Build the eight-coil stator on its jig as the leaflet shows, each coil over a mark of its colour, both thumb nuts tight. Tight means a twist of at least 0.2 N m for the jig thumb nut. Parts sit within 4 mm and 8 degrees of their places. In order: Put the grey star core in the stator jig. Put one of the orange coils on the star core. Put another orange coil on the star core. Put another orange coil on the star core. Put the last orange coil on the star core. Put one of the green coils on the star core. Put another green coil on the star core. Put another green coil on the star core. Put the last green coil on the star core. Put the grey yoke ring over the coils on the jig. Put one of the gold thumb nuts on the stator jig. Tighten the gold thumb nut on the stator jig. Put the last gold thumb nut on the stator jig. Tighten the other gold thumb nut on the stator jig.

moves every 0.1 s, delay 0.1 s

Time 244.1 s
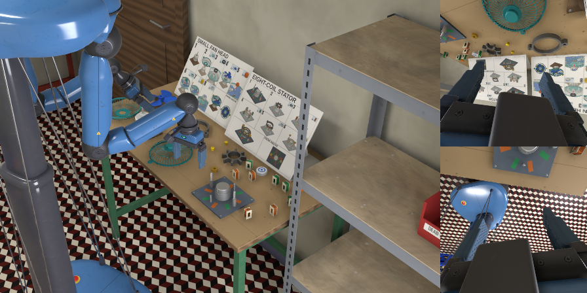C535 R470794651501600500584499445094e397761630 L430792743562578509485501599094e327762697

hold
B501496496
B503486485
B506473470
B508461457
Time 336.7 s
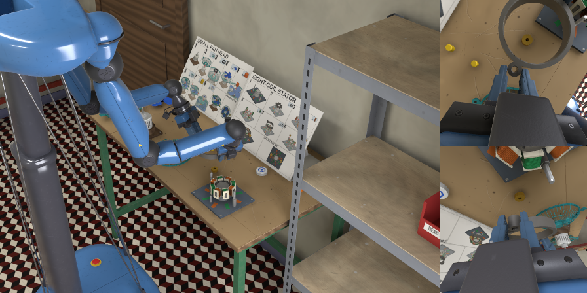C535 R500822694483586548405500468023e433780644 L476822724543587474449500414023e372779727

R509499461499501499500 L509499461
R509500461 L509499461
R509500461500501500500 L509498461
R509499461 L509497461499501499500
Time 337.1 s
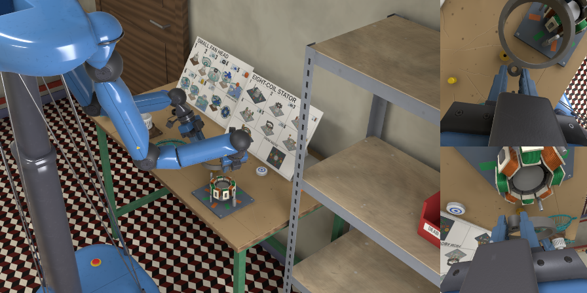C535 R504822676484587548405500468023e434780640 L480823707542587475448500415023e376778723

R509499461500502500500 L509498461499502499500
R509500462 L509499462
R509500464 L509500464
R506505475 L506504475
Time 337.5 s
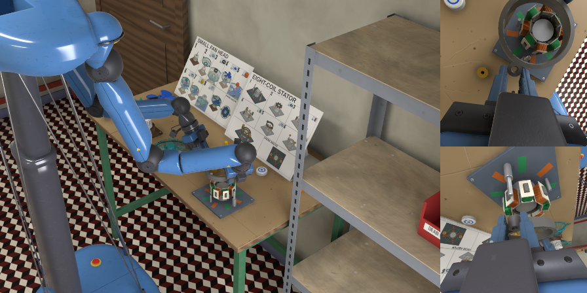C535 R508822659485586548405500469023e438779636 L485822690542587474447500415023e381775717

R503509487 L502507486
R501506495 L500505495
hold
hold
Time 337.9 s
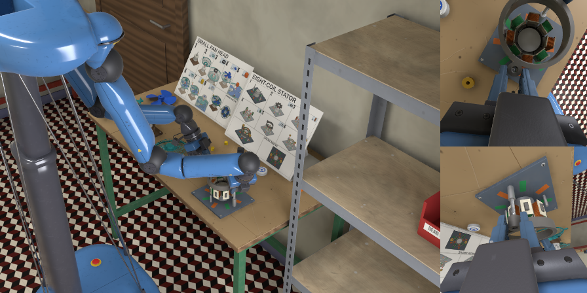C535 R510825651484586548405500470023e440778633 L487825682542587474446500416023e384774714

hold
hold
hold
L499498499
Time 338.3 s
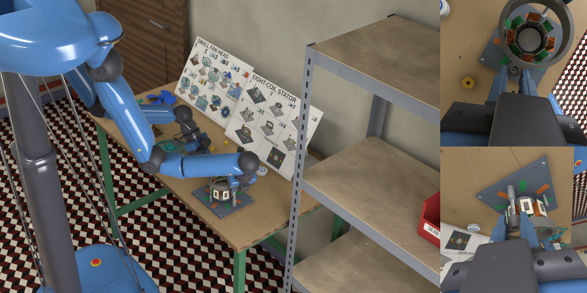C535 R510825651485586548405500470023e440778633 L487825682542587473446500416023e384774714

hold
hold
hold
R499502501 L498501500
R499505501 L498504500
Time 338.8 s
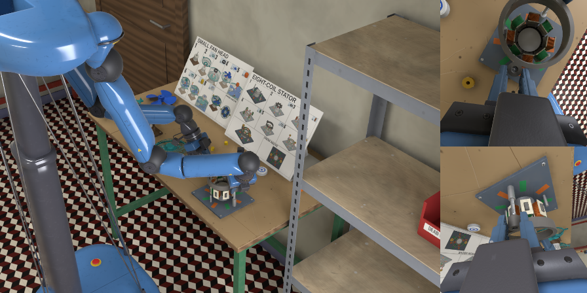C535 R510825651484586548405500469023e440778633 L487825682542587474446500416023e384774714

R499506501 L499506500
R500506501 L499506500
R500508501 L499508500
R500510500 L499510500
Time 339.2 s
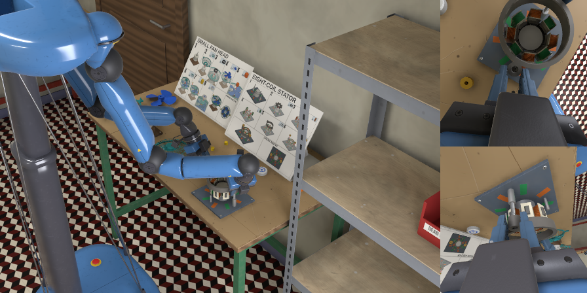C535 R510828652484587548405500469023e440778634 L486828682542587473446500416023e383774714

R499512500 L499511500
R499511500 L499511499
R500510500 L499510500
R500508500 L499508500
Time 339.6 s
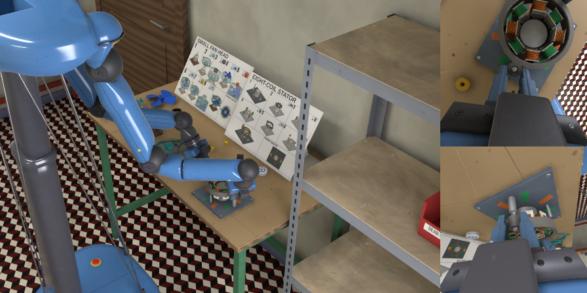C535 R510834652485586548405500469023e440778634 L486833682542587473446500416023e384774714

R500504500 L499504500
hold
hold
R499500500500501500510 L499500500500500500510
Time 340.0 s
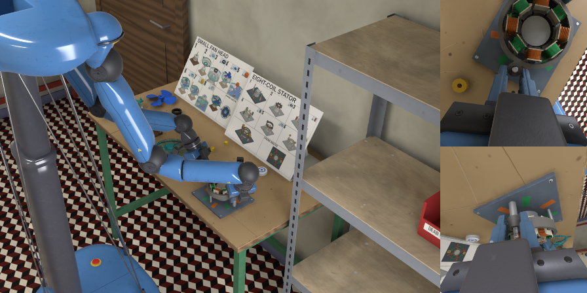C535 R510836652485586548405500469023e440778634 L486836682542587473446500416023e384774714

R499500500500501500507 L499500500500500500507
hold
hold
R500500500
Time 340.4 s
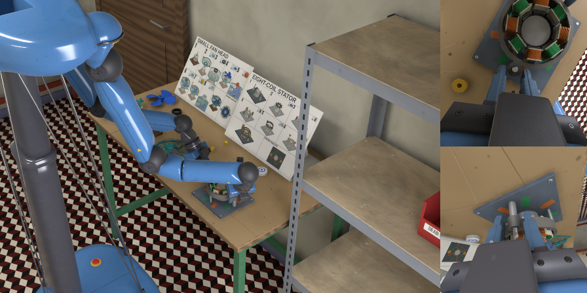C535 R510836652485586548405500470030e440778634 L486836682542587473446500416032e384774714

L500500500
R501493497 L497493502
R503481490 L491481505
R505473488500498500500 L487473510
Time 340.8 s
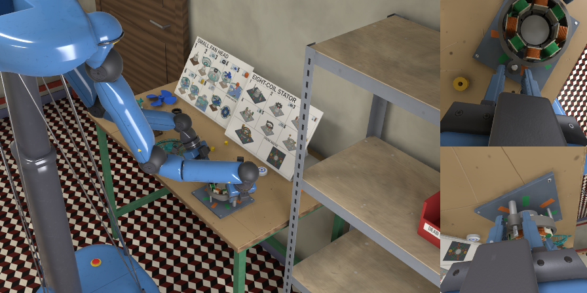C535 R510834650485586548405500470030e440778633 L485834683542587473446500416030e383774715

R505473492499495499500 L485472514
R504480504497492499500 L485476522
R503492519495487498500 L485481532499500500500
R502500528494484497500 L486484541499500499500
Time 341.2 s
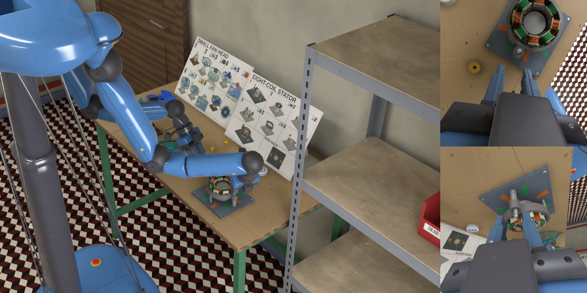C535 R512824650482588544408500461030e443777633 L479822691543586473446500416030e376777718

R502502531494483497500 L486485545499500499500
R502502531495483497510 L485486546499499499500
R502502530495483496500 L485486545
R501501529495483495500 L485486544500500499500
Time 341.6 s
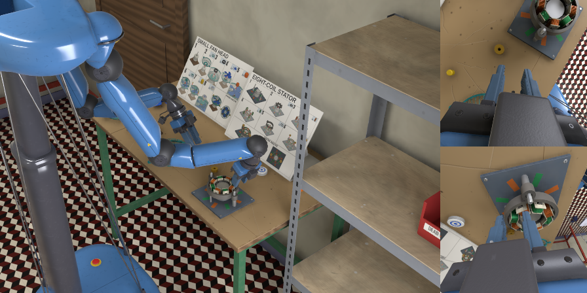C535 R513825663477592530421500439030e447775639 L472816710544585472447500415030e368780723

R499501529496483496500 L485486545499500499500
R497502529496483496500 L486486545499499499500
R495502528496483495500 L487486543
R492502527497483494500 L489489535
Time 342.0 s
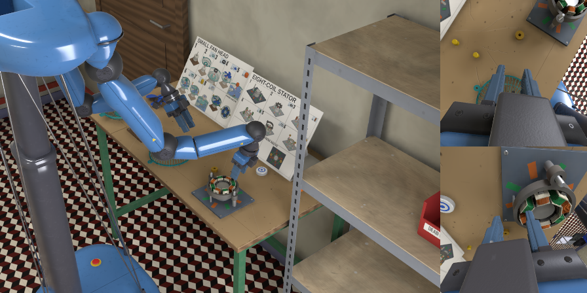C535 R512826676477596517440500420040e449774646 L466809730546584471448500415030e364781728

R489502525497483494500 L492492523500500499500
R485501524497484494500 L496496513
R483501524498484494500
R481502523498483494500 L500499500
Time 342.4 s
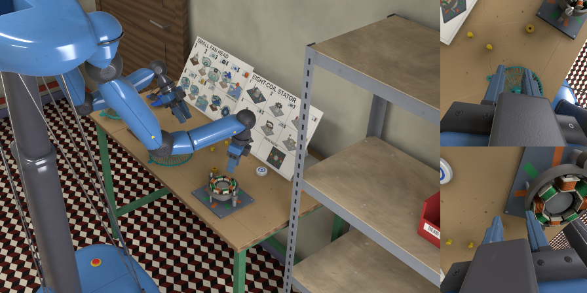C535 R507827687482598507462500407040e445775652 L463807739547583471448500415030e363781730

R480502523498483494500
R478502523499483494500
R478502523500483494500
R479506523500484494500
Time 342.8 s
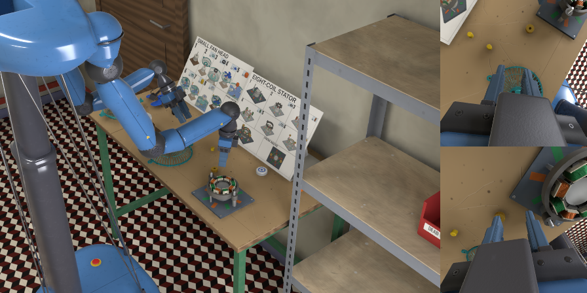C535 R498828698491600501488500401040e437778654 L463807739547584471448500415030e363781730

R482512524500484494500
R487517520500486495500
R493517513501491497500
R497512507501496498500
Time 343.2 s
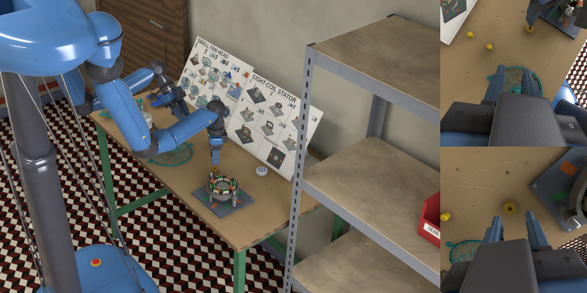C535 R491834707499600500510500401040e431779656 L462806739547584471448500415030e363781730

R499505503 L500500500
R500501501
hold
hold
R500505500500499500500
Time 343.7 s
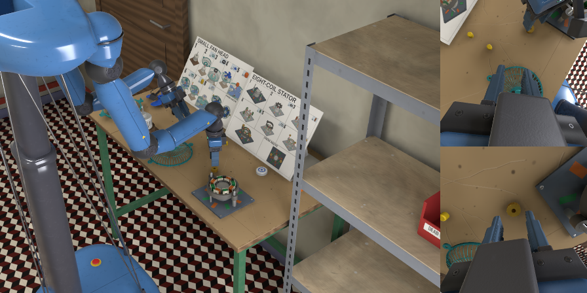C535 R491836708500600501512501401040e430779656 L463806739547584471448500415030e363781730

R501510500
R501516500
R500520499
R499517499
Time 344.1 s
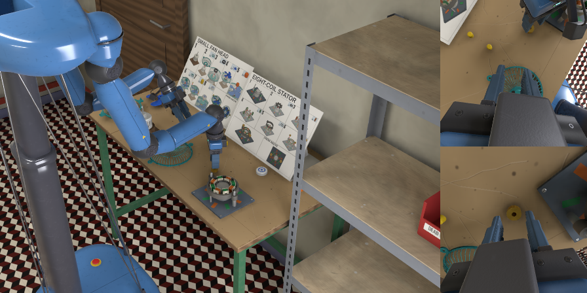C535 R491840708500600501513500401040e430779656 L463807739547584471448500415030e363781730

R500511500
R500505500
hold
hold
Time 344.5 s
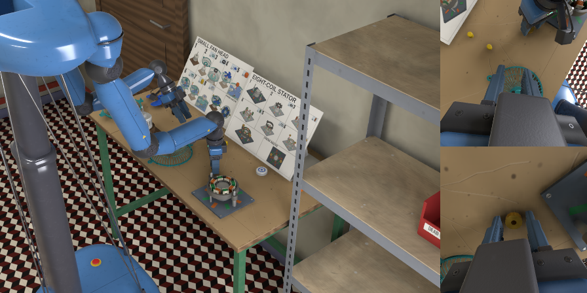C535 R491846708500600501513501401040e431779656 L463807739547584471448500415030e363781730

R500500500500500500460
hold
hold
hold
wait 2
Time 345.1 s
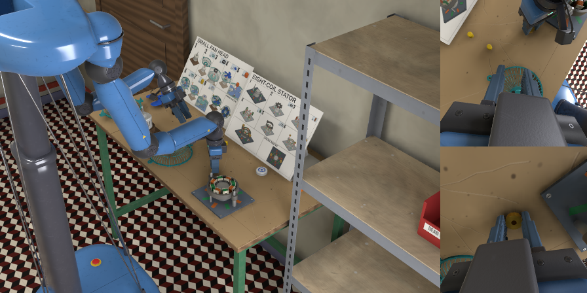C535 R491846708500600501513501401027e430779656 L463807739547584471448500415030e363781730

hold
hold
R500492500
R500484500
R499477498499499500500
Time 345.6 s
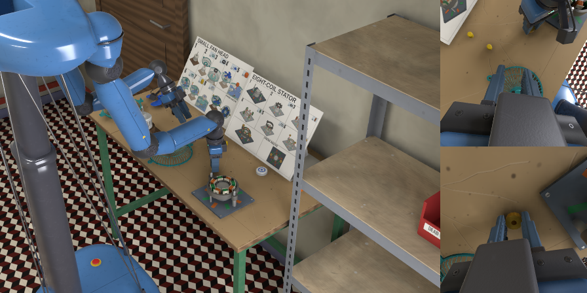C535 R491844708500600501513501401027e430779656 L463807739547584471448500415030e363781730

R499471496499497501500
R499464490500494501500
R499462483500491500500
R497473475500487500500
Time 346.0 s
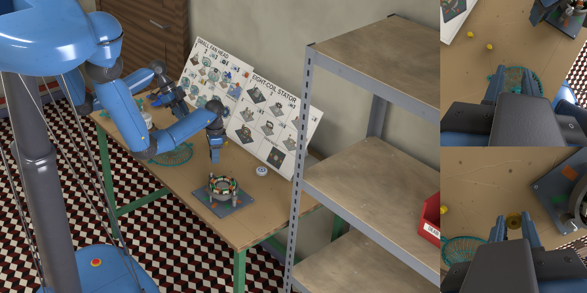C535 R491830705500600500520500402027e430780655 L463807739547584471448500415030e363781730

R496486470499484500500
R497494468499483500500
R497499469499483500500
R497501471500484500500
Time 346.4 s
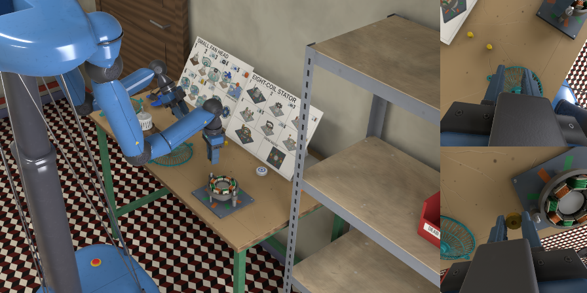C535 R489824692500600500543500410027e425781649 L463807739547584471448500415030e363781730

R497502473500485500500
R498503479499489500500
R498503487499493500500
R499502494
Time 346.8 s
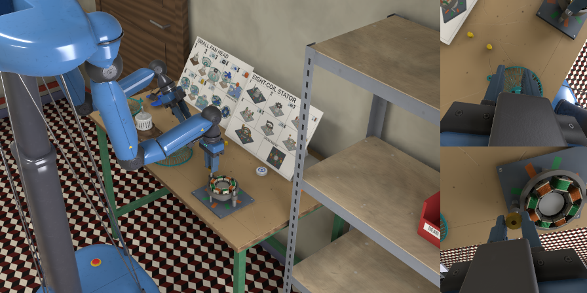C535 R488825682500600500560500420027e420783644 L463806739547584471448500415030e363781730

hold
hold
hold
R500502501
R500504502501500500500
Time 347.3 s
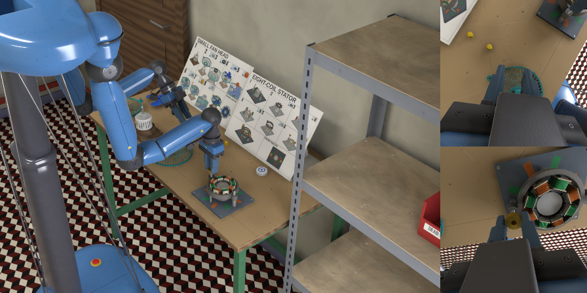C535 R488826681500600499561499421027e420783644 L463807739547584471448500415030e363781730

R500506502
R500507500
R500506500
R500506500
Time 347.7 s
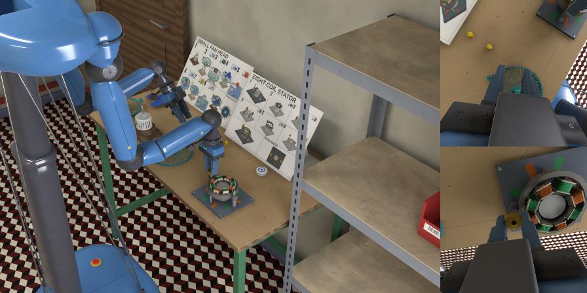C535 R488828681500600500561500421027e419783643 L463807739547584471448500415030e363781730

hold
R500501500
hold
hold
R500500500500523500500
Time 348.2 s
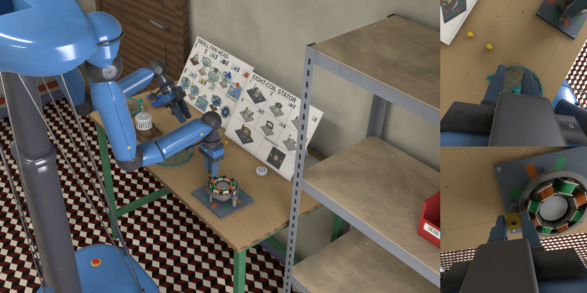C535 R488830681500600500561500421027e419783643 L462806739547584471448500415030e363781730

R500501500500545500500
R500501500500553500500
R500501501500554500500
R500501501500554500500
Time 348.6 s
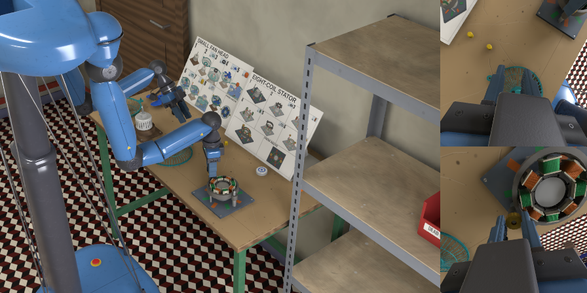C535 R488830681500600500511500401027e419783643 L462806739547584471448500415030e363781730

R500501501500553500500
R500501501500553500500
R500501501500554500500
R500501501500554500500
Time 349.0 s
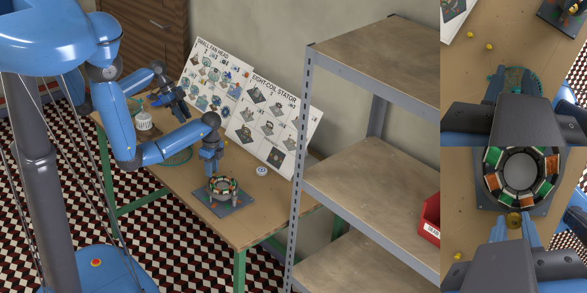C535 R488830681500600500435500424027e419783643 L462806739547584471448500415030e363781730

R500501501500553500500
R500501501500553500500
R500501501500554500500
R501501501500554500500
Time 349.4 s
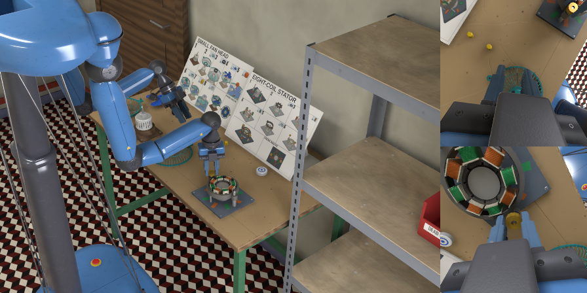C535 R488830681501600500400501495027e419783643 L462806739547584471448500415030e363781730

R501501501500552500510
R501501501500542500506
R501501501501526500500
R501501501501494500500
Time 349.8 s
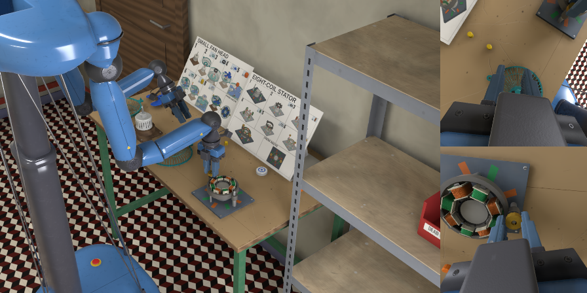C535 R488830681500600499424501565027e419783643 L462806739547584471448500415030e363781730

R500500500500463500500
R500499500500450500500
R500499500500447500500
R499499500500447500500
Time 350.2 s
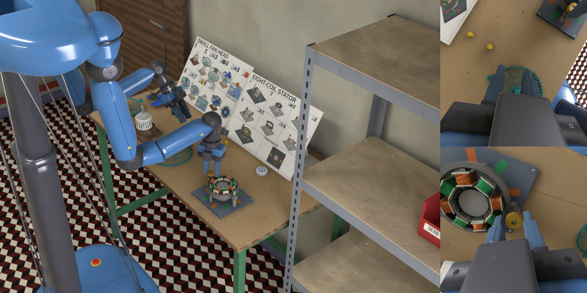C535 R488830682500600500405500531033e419783643 L463807739547584471448500415030e363781730

R499500500500447500500
R500500500500447500500
R500500500500447500500
R500499500500448500500
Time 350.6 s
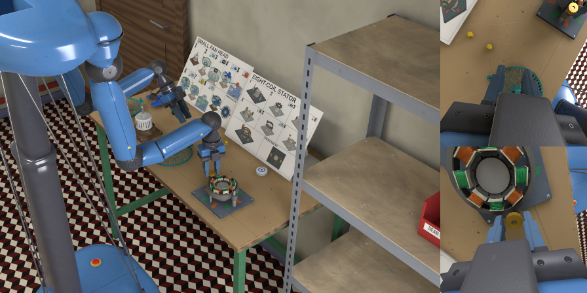C535 R488830681500600500412500452033e419783643 L463806739547584471448500415030e363781730

R500499500500448500500
R500500500501447500500
R500500500500447500500
R500500500500448500500
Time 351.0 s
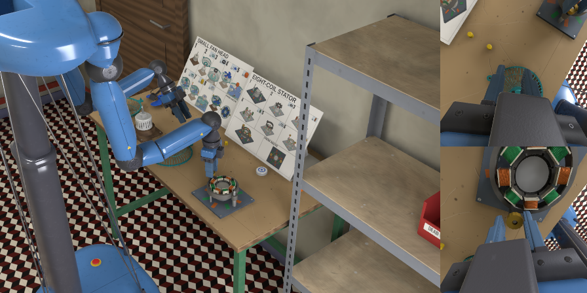C535 R488830682500600500473500404033e419783643 L463807739547584471448500415030e363781730

R500499500500447500500
R500499500500447500500
R500500500500448500500
R500500500500447500500
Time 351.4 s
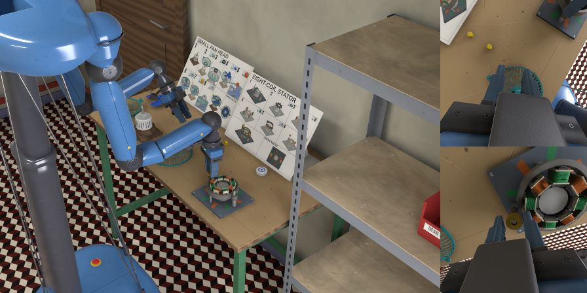C535 R488830682500600500551500414033e419783643 L463807739547584471448500415030e363781730

R500500499500447500500
R500500500500447500500
R499499500500448500500
R499499500500447500500
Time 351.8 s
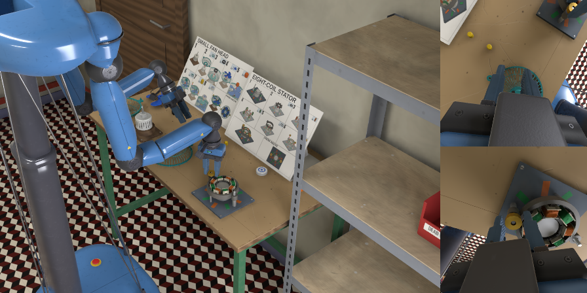C535 R488830681500600500597500477033e419783643 L463807739547584471448500415030e363781730

R500500500500447500500
R500500500500447500500
R500499500500448500500
R500499500500448500500
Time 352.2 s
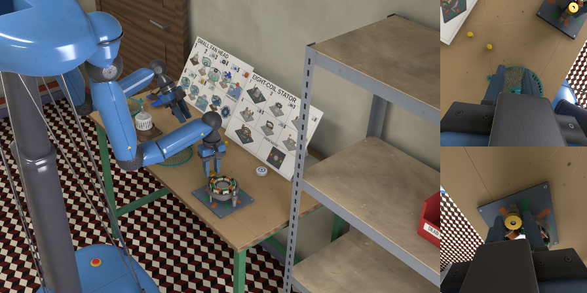C535 R488830682500600500584500554033e419783643 L463807739547584471448500415030e363781730

R500500500500447500500
R500500500501447500500
R500500500501449500467
R500499499500458499500
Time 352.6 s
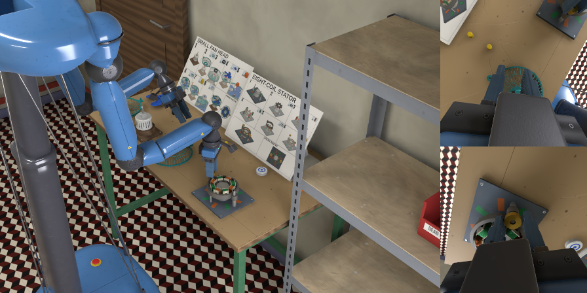C535 R488830682500600500519500598033e419783644 L463807739547584471448500415030e363781730

R499500499500470499500
R499500500500484500500
hold
hold
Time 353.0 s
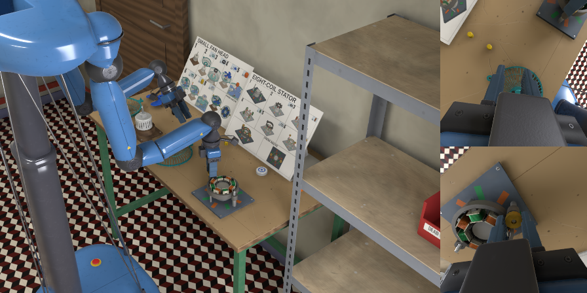C535 R488830681501600500472500596027e419783643 L463807739547584471448500415030e363781730

hold
hold
R500500500500523500500
R500500500500545500500
R500500500500552500500
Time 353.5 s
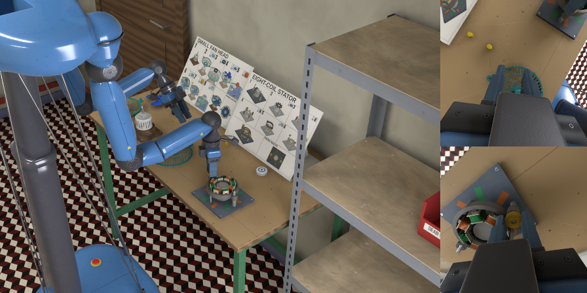C535 R488830681500600500486500599027e419783643 L463807739547584471448500415030e363781730

R500500501500552500500
R500500501500553500500
R500500501500553500500
R500500501500553500500
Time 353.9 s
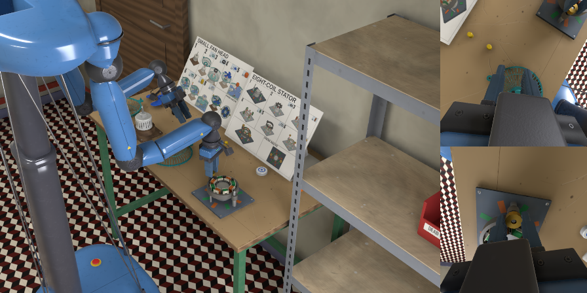C535 R488830681500600500561500579027e419783643 L463806739547584471448500415030e363781730

R500500501500553500500
R500500501500552500500
R500500502500552500500
R500500502500553500500
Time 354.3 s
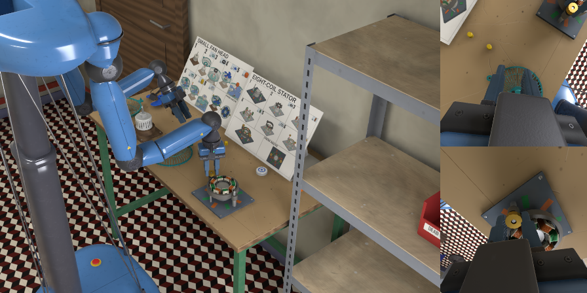C535 R488830681500600500599500511027e419783643 L462806739547584471448500415030e363781730

R501500502501553500500
R501500502501553500500
R501500502500553500500
R501500501500553500500
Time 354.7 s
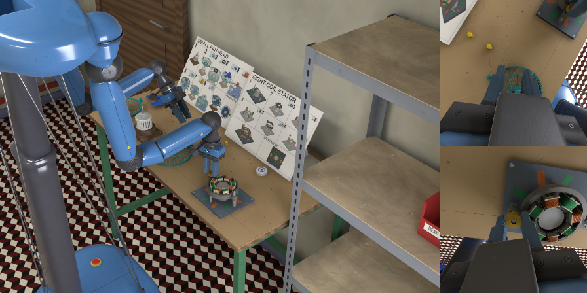C535 R488830681500600500577500436027e419783643 L462806739547584471448500415030e363781730

R501500501500552499500
R501500501500552499500
R502500501500553499500
R502500501500553499500
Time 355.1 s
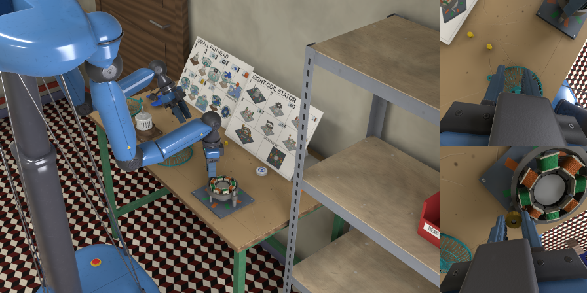C535 R488830681500600500507500400027e419783643 L462806739547584471448500415030e363781730

R502500501500553499500
R502500501500553500500
R501500500500553500500
R501500500500552500500
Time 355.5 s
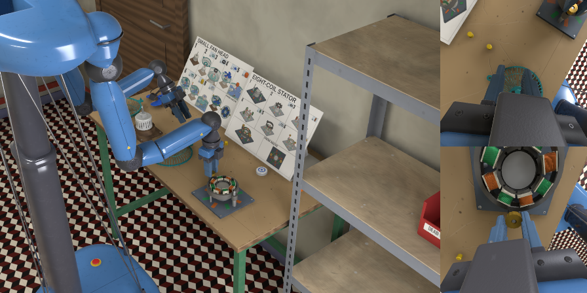C535 R488830681500600500433500426027e419783643 L462806739547584471448500415030e363781730

R501500500499553500500
R501500500499553500500
R501500500500553500500
R501500500500553500500
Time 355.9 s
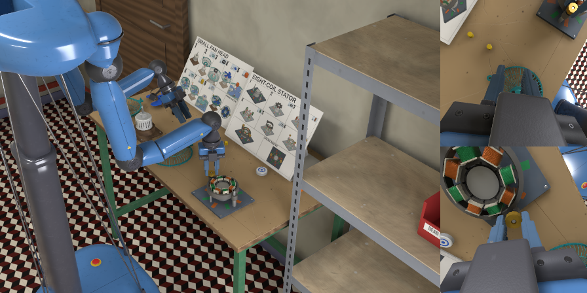C535 R488830682500600500400500497027e419783643 L462806739547584471448500415030e363781730

R500500500500551500510
R500500500500541500506
R500500500500526500500
R500500500500494500500
